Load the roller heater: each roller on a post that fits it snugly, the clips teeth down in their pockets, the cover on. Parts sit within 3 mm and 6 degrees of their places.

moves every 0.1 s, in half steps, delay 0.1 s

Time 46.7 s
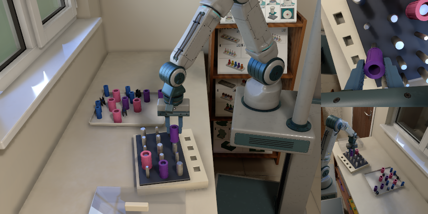C533 R505680484500600500400500508032e558562519

R503554501
R500560500
R500548500
R500528500
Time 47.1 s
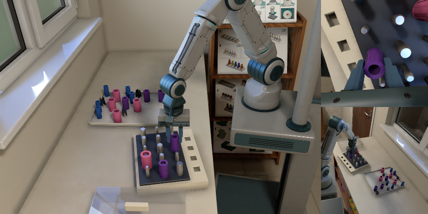C533 R506692484500600501400500508032e553567515

R500512500
hold
hold
R500500500
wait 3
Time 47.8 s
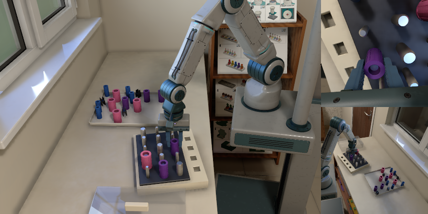C533 R505694484500600500400500508032e552567515

R500500500500500500521
hold
hold
hold
R501486502
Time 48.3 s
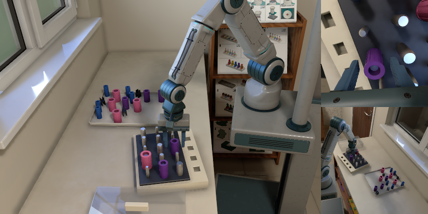C533 R505694484500600500400500508053e552567515

R499452503
R492428520500504500500
R476434553500516500500
R461458586500526500500
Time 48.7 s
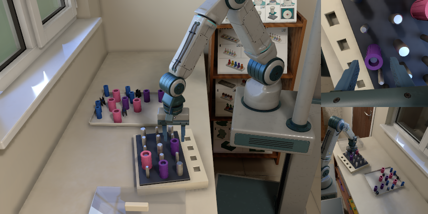C533 R505684487500600500401500511053e558562520

R453482602500532500500
R451496607500534500500
R451504607500536500500
R451506607500538500500
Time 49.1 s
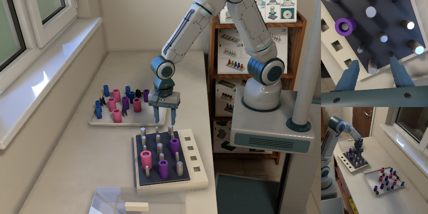C533 R495680508500600500406500533053e556562528

R453506606500540500500
R453506606500540500500
R452506604500540500500
R452506604500540500500
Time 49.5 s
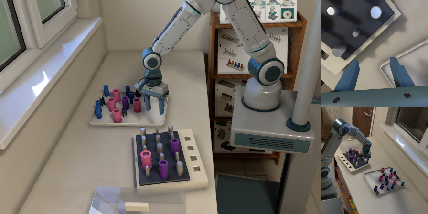C533 R485681531500600500419500559053e550565535

R452506604500540500500
R451506607502538499500e462526524
R451506607503538501500
R452508604501536502500
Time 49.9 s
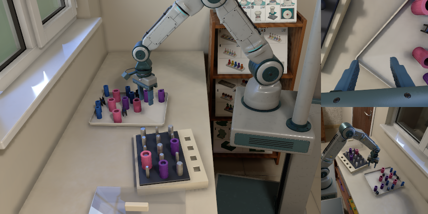C533 R475682553501600500439500579053e542570541

R453514606500536500500
R456526598500532500500
R467546573500526500500
R478548546501516502500
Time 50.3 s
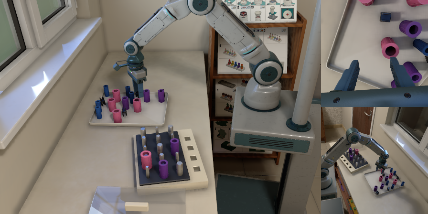C533 R466687574501600500461500592053e532579549

R490530520501508502500
R498508505
hold
hold
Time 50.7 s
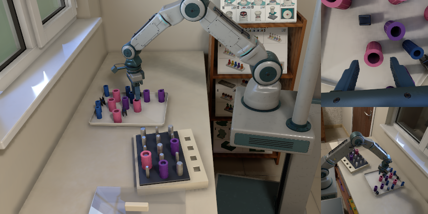C533 R464692578500600500466500594053e530582551

R501524497
R501548497
R502556499
R500544500
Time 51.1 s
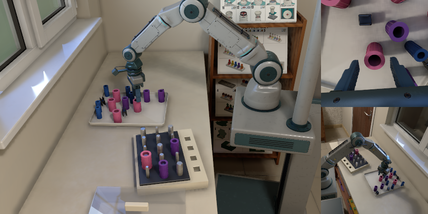C533 R464699578500600500466500594053e527585552

R500524500
R500510500
hold
hold
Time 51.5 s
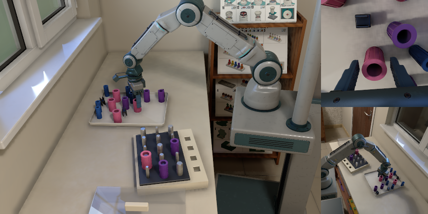C533 R464703578500600500466500594053e526587552

R500498500500500500480
hold
hold
hold
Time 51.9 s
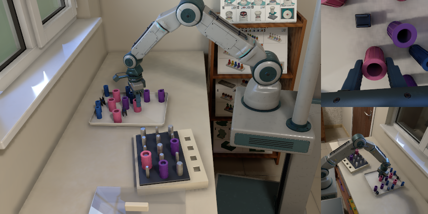C533 R464703578500600500466500594038e526587552

R500494500
R500460500500500500492
R500422500500498500500
R502396495500494500500
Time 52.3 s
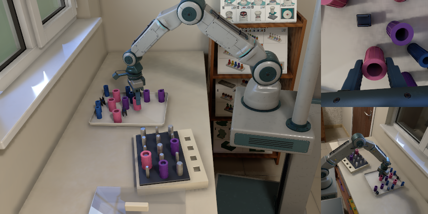C533 R464695578500600500465500594038e529583551

R505390485500490500500e545450478
R515402459500488500500e550448467
R526420429502486499500
R535450407501484497500
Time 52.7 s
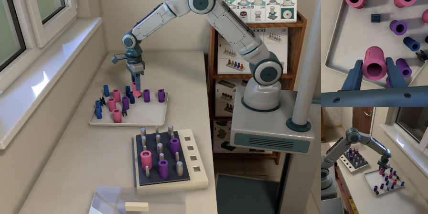C533 R467677572499600500459500591038e537575547

R540474397499482498500
R540490392499482498500
R542496392500484500500
R543500389500484500500
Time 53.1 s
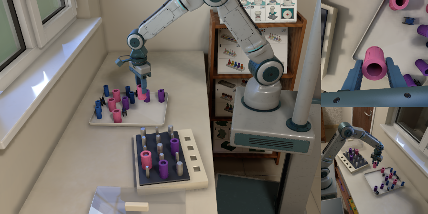C533 R474671550500600501448500585038e547566539

R542500392500482500500
R542500392500482500500
R541500390497482499500
R541500390499482498500
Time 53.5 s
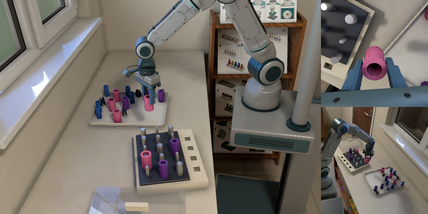C533 R483672527500600501437499578038e554562532

R542500392500482500500
R542500392500482500500
R542498392498482501500
R542500392500482500500
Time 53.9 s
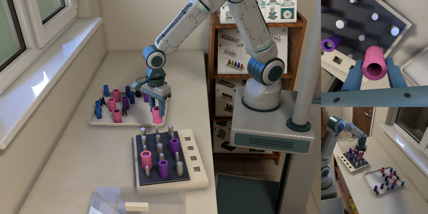C533 R493671501500600500427500568038e560561523

R541500390500484500500
R541500390499484498500
R542500392497484499500e510508456
R542502392498484501500
